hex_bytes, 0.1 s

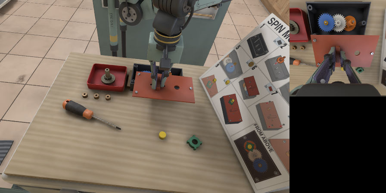R 71 395 385, 0 100 -1, 100 0 -8, 11. Base. Camera 516, 5 78 63, 100 -7 0

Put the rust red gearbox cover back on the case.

90F7CB7C77FA7F77FAFFF800800800
